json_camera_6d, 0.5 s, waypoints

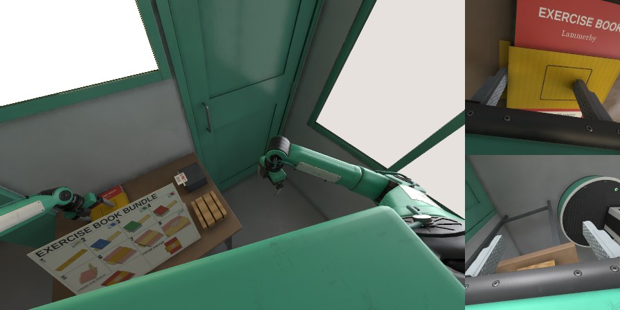R 151 116 694, 0 64 77, 41 70 -58, 110. L -626 269 765, 13 54 83, 76 -59 27, 92. Base. Head -15 50. Camera 789, 0 -64 -77
{"right": {"position": [0.151, 0.116, 0.694], "rotation": [0.910, -0.321, 0.263, 0.415, 0.700, -0.582], "gripper": 0.110}, "left": {"position": [-0.626, 0.269, 0.765], "rotation": [-0.635, -0.599, 0.488, 0.762, -0.591, 0.265], "gripper": 0.092}, "base": [0.000, 0.000, 0.000], "head": [-0.253, 0.881]}

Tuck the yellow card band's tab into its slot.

{"right": {"position": [0.151, 0.116, 0.695], "rotation": [0.910, -0.322, 0.260, 0.414, 0.698, -0.585], "gripper": 0.110}, "left": {"position": [-0.625, 0.273, 0.769], "rotation": [-0.634, -0.598, 0.490, 0.765, -0.579, 0.283], "gripper": 0.107}, "base": [0.000, 0.000, -0.001], "head": [-0.253, 0.881]}
